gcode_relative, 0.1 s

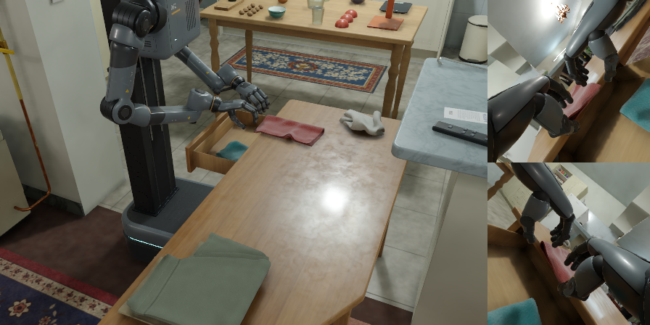R 355 37 752, 57 7 -82, 73 41 54, 38, tips 17 19 124, 26 74 125, 6 74 125, -15 74 121. L 360 132 755, 58 -13 -81, -68 48 -56, 37, tips 16 -20 124, 26 -73 125, 6 -74 125, -15 -74 121. Base. Camera 946 -1441 1657, -32 76 -57, 93 37 -1

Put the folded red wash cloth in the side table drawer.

T1 G91 G1 X0.1 Y0.3 Z-1.6 A1.0 B-0.5 C0.5 S44.1
T1 M100 (thumb) 0.0 -2.0 0.0
T1 M100 (index) 0.0 2.0 0.0
T1 M100 (middle) 0.0 2.0 0.0
T1 M100 (ring) 0.0 2.0 0.0
T2 G91 G1 X1.8 Y0.9 Z-1.5 A-0.4 B0.0 C-0.5 S43.9
T2 M100 (thumb) -0.1 1.5 0.1
T2 M100 (index) 0.0 -2.4 0.0
T2 M100 (middle) 0.0 -2.0 0.0
T2 M100 (ring) 0.0 -2.0 0.0
